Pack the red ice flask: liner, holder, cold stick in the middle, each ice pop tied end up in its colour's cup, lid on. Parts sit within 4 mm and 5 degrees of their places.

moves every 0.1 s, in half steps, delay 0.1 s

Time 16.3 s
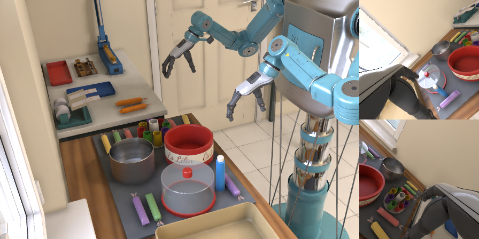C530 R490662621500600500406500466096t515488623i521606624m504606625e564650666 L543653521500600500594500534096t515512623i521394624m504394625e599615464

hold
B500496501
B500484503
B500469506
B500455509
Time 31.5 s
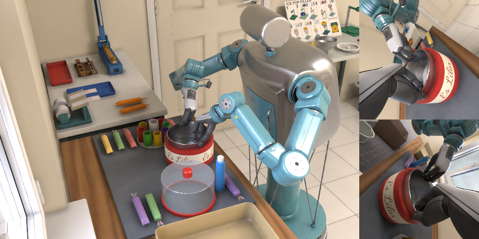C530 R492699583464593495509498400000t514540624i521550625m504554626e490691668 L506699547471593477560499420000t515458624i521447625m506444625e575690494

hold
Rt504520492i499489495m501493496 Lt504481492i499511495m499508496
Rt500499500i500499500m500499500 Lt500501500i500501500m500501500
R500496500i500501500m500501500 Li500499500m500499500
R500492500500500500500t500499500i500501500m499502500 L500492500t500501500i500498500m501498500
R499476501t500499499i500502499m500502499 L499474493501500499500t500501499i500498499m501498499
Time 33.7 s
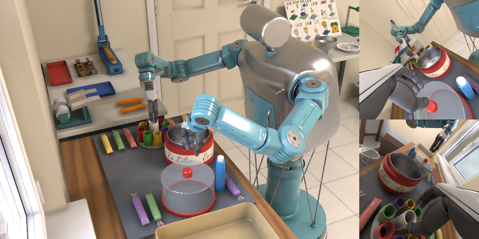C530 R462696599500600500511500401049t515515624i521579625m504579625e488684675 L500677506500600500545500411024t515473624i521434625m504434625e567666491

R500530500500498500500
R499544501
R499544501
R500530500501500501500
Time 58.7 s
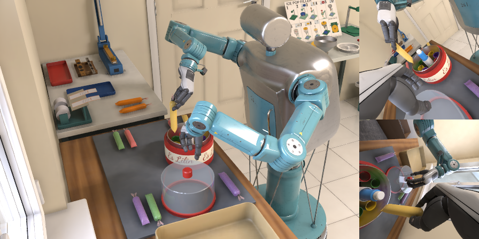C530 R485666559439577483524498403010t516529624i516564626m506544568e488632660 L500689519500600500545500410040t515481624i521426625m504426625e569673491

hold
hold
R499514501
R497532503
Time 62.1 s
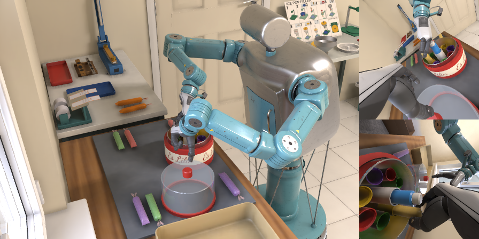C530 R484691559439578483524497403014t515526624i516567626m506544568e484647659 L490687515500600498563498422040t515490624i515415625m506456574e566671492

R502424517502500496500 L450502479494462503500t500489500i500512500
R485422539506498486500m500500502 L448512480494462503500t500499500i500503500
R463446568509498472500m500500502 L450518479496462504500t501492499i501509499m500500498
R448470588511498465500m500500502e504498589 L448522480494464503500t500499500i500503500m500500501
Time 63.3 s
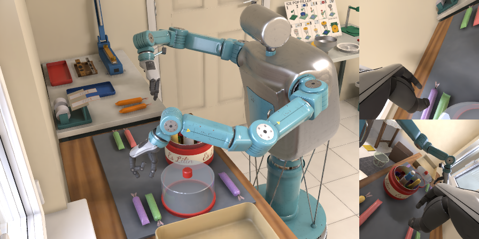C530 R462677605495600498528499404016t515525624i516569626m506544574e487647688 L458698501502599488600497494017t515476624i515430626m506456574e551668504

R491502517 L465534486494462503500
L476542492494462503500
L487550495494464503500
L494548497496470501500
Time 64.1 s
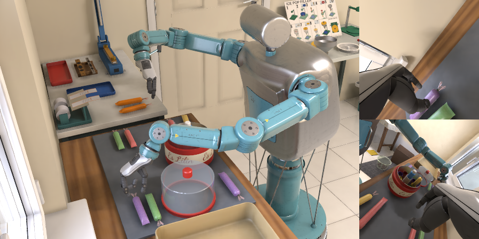C530 R460677608499600500529500404016t515525624i516569626m506544574e487648688 L451712498506598484594500535019t515477624i515430625m506456575e544672515

hold
hold
L500510500
L500524503e500504500
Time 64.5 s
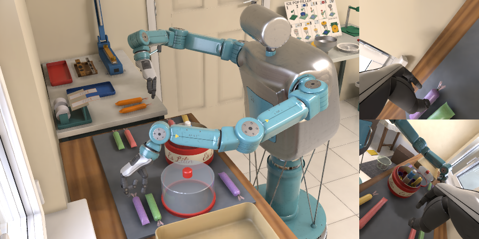C530 R460677608499600500529500404016t515525624i516569626m506544574e487648688 L451712498506599484594500535019t515477624i515430625m506456575e544672515

L500538503
L501544501499498499500
L501538501
L500524500500500500500
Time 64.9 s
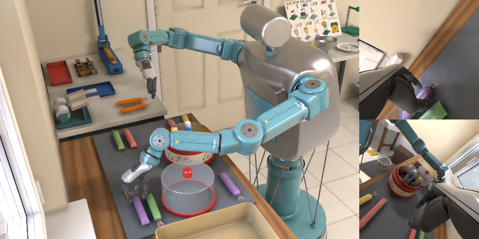C530 R460677608499600500529500404016t515525624i516569626m506544574e487648688 L452720499507598483593500536019t515477624i515430625m506456575e544674516

L500510500
hold
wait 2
Lt500495500i500505500
hold
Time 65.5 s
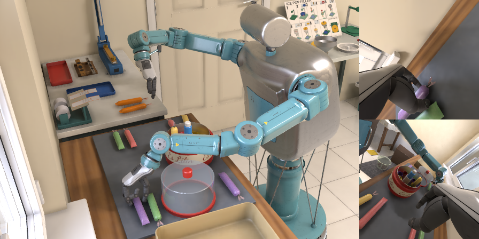C530 R460677608499600500529500404016t515525624i516569626m506544574e487648688 L451722499506598483593500536019t515477624i515430625m506456575e544676516

Lt500495500i500505500
Lt500496500i500505500
Lt500496500i500505500
Lt500499500i500502500
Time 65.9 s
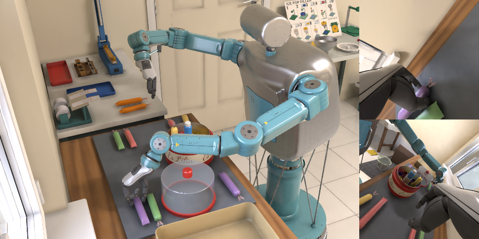C530 R460677608499600500529500404016t515525624i516569626m506544574e487648688 L452722499506598483593500536012t515472624i515434626m506456575e544676516

Lt500497499i500504499m500500498
Lm500500497
L501494499t500494499i500506499
L502480496i501505499m500500497
L502458493
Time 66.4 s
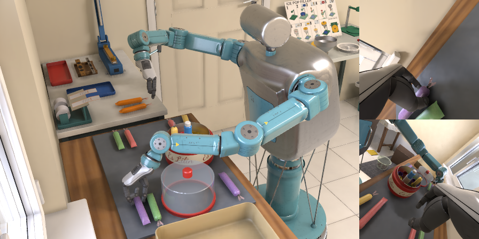C530 R460677608499600500529500404016t515525624i516569626m506544574e487648688 L452722499506598483593500536010t515472624i515436626m507456572e544676516

L503438489m500500497
L508420479
L512406469
L515402478504500502500
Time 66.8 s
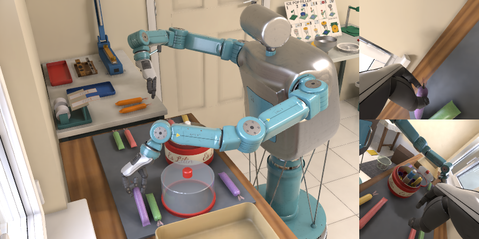C530 R460677608499600500529500404016t515525624i516569626m506544574e487648688 L453708495506598483593500536010t515471625i515436626m507456569e545670513

L513402505508500503500
L509404533513500505500
L510408551517500506500e504460493
L516416564518500508500
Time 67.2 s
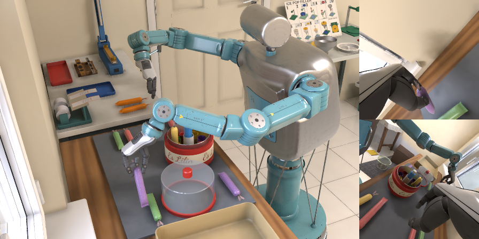C530 R460677608499600500529500404016t515525624i516569626m506544574e487648688 L455687498503599490593500536010t515471625i515436626m507456569e546662511

L528428570520500509500
L539440576521500508500
L550452579521498508500
L560462584520500506500
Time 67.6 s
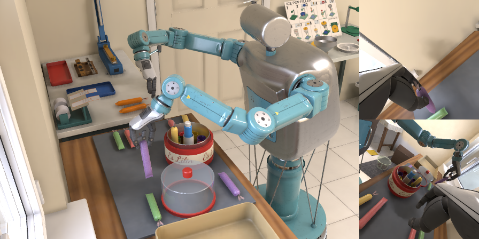C530 R460677608499600500529500404016t515525624i516569626m506544574e487648688 L461673513497600504593501536010t515471625i515436626m507456569e549658507

L565468584520500506500
L568470584520500506500e519514479
L567474585521500508500e517514484
L570484586521500508500e513518488
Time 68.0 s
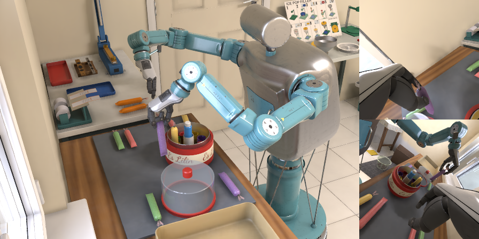C530 R460677608499600500529500404016t515525624i516569626m506544574e487648688 L475666532491598518593502536010t515471625i515436626m507456569e553662502

L571496584521500505500
L562506568518500505500
L541506547511500503500
L525506529507500502500
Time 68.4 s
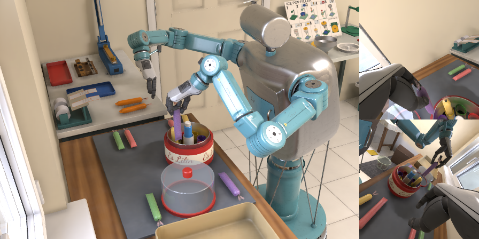C530 R460677608499600500529500404016t515525624i516569626m506544574e487648688 L488665547486594530593503537010t515471625i515436626m507456569e555666500

L514504517506502500500
L507502510
hold
L501500501
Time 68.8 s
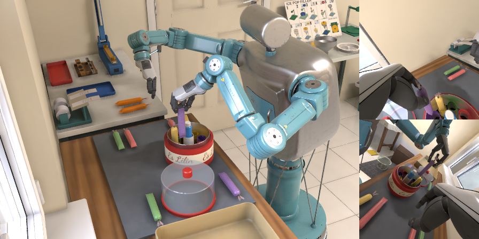C530 R460677608499600500529500404016t515525624i516569626m506544574e487648688 L491665551485593533593502536010t515471625i515436626m507456569e556668500

hold
hold
L498514504
L497530508
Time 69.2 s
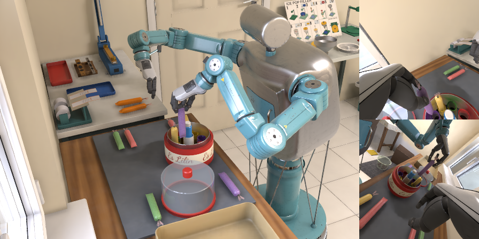C530 R460677608499600500529500404016t515525624i516569626m506544574e487648688 L491665551485593533593502536010t515471625i515436626m507456569e556668500

L497550508
L500562503
L501560499
L500550497
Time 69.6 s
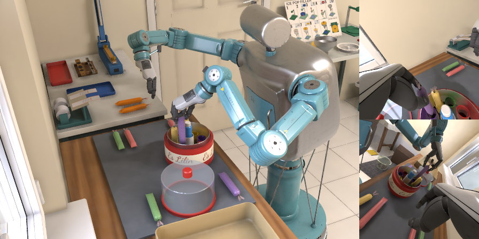C530 R460677608499600500529500404016t515525624i516569626m506544574e487648688 L491676552486593533593502536010t515471625i515436626m507456569e557674500

L500552494
L503560492
L503552492t501494499
L502538496
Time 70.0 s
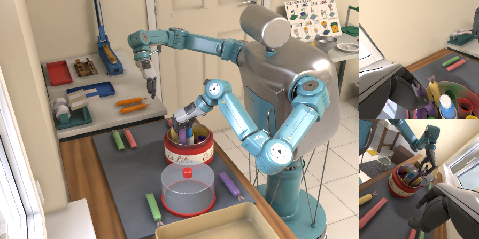C530 R460677608499600500529500404016t515525624i516569626m506544574e487648688 L491688551486593533593502536010t515471625i515436626m507456569e562682498

R500500500 L500524500
L500514500
L500506500
hold
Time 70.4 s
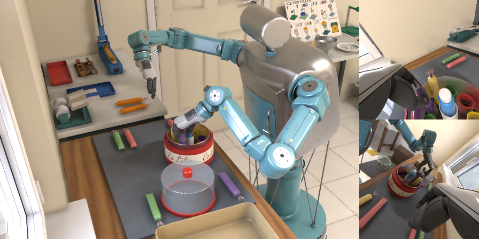C530 R460677608499600500529500404016t515525624i516569626m506544574e487648688 L491692551485593533593502536010t515471625i515436626m507456569e565685498

hold
Lt500497499i500503499
Lt499500500i500500501
L500500500t500501500i500499500
L500496500t500502500i500498500
L501478499t500502500i500498499
L500458494t500503500i500497500e490470495
L498438486t500503500i500496500m500500502
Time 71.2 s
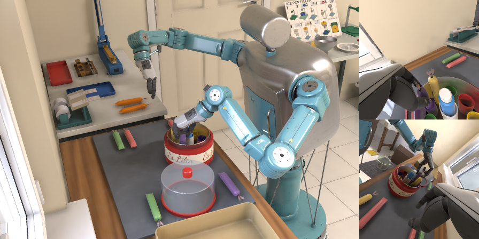C530 R460677608499600500529500404016t515525624i516569626m506544574e487648688 L491691550486593533593502536013t515473625i515434626m507456569e564684498

L490430471499500499500i500497500
L472460447496500498500i500499499
L454498422494502497500t500500499m500500502
L445522406494502497500m500500502
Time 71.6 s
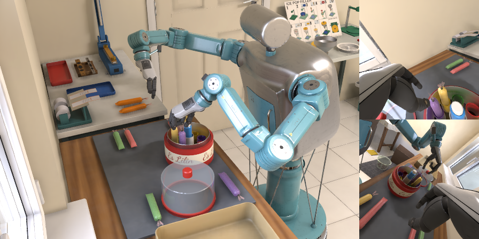C530 R460677608499600500529500404016t515525624i516569626m506544574e487648688 L488679544486594531593502536017t515476625i515431626m507456570e562676497

L444526402493502498500m500500502
L445528404493502498500m500500502
L443526405493500498500
L442528403493500498500m500500502
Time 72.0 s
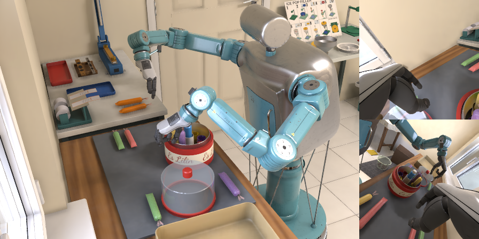C530 R460677608499600500529500404016t515525624i516569626m506544574e487648688 L478683527489595528594501535017t515476624i516431625m507456572e563676495

L442528403493502498500
L446530405493502498500
L455536411492500500500
L473548419492500500500
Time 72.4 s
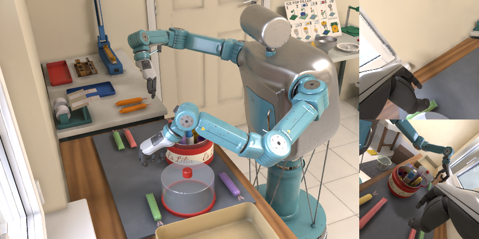C530 R460677608499600500529500404016t515525624i516569626m506544574e487648688 L465690504492597524594500533017t515476624i516431625m507456574e559673498

L494560426492502497500
L518574434492502497500
L531580443493500498500
L531568457494500500500
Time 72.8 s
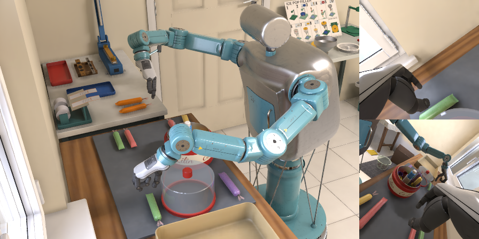C530 R460677608499600500529500404016t515525624i516569626m506544574e487648688 L463700490494598520595500532017t515476624i516431625m507456574e558674499

L521546472e524516485
L510522488
L504508496499500499500
hold
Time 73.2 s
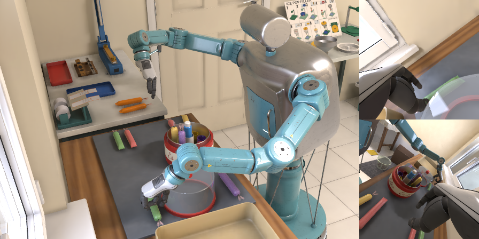C530 R460677608499600500529500404016t515525624i516569626m506544574e487648688 L468713481494598517595500532017t515476624i516431625m507456574e563679496

hold
hold
L500522500500502500500t500501500i500499500
L501542501
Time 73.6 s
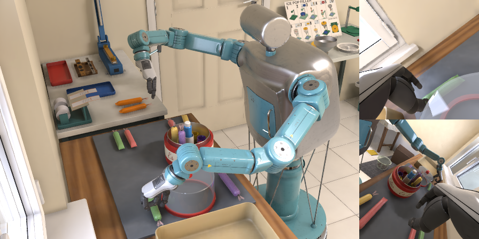C530 R460677608499600500529500404016t515525624i516569626m506544574e487648688 L468713481495599516595500532017t515476624i516431625m507456574e563679496

L501548501500502500500
L500538500
L500522500
hold
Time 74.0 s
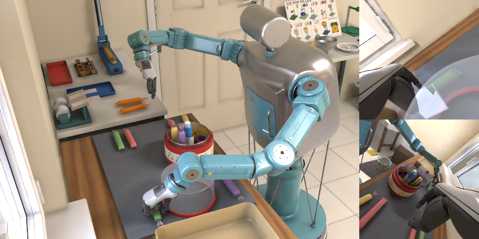C530 R460677608499600500529500404016t515525624i516569626m506544574e487648688 L469721481495599516595500530018t515476624i516430625m507456574e564682497

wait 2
Lt500496500i499504500
hold
Li500504500
Lt500497500i500504500
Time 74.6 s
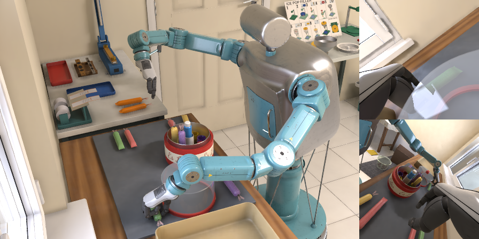C530 R460677608499600500529500404016t515525624i516569626m506544574e487648688 L469722482495599516595500530015t515474624i515432625m507456574e564683497

Lt500497500i500504500
Li500504500
Lt500499500i500501500
Lt500498499i501503499m500500498
L500494500m500500497
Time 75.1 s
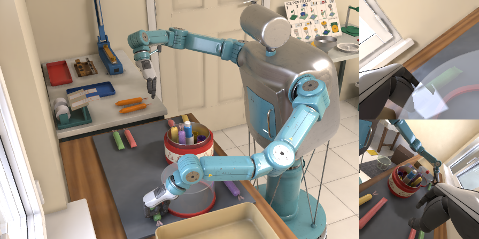C530 R460677608499600500529500404016t515525624i516569626m506544574e487648688 L469722481495599516595500530011t515472624i515435626m507456574e564683497

L500482500t500496499i500505499
L500460500i500504499m500500497
L500440500t500495500m500500497
L499420501500502500500
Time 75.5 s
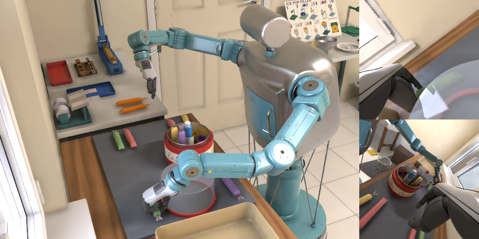C530 R460677608499600500529500404016t515525624i516569626m506544574e487648688 L469717482495599516595500530011t515472624i515436625m507456571e564681497

L500404503m500500498
L498400518496502498500
L496408542489506500500
L495418565480510499500
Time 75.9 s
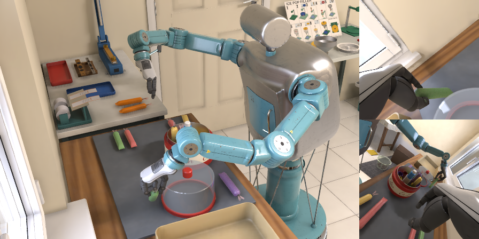C530 R460677608499600500529500404016t515525624i516569626m506544574e487648688 L468697484495599514596500529011t515472625i515436625m507456569e562673496

L495424579476512498500
L495428588476512498500e478464512
L497430590476512498500e477460516
L503432591476512498500
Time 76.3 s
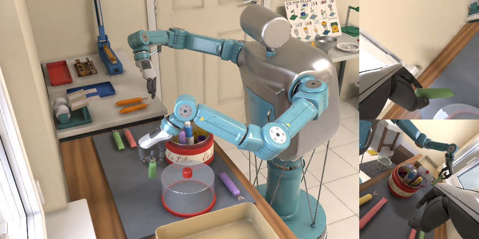C530 R460677608499600500529500404016t515525624i516569626m506544574e487648688 L467682500497600497598504520011t515472625i515436625m507456569e558667498

L507434592475514499500
L511438594475514499500
L514442594476512498500
L520444594476512498500
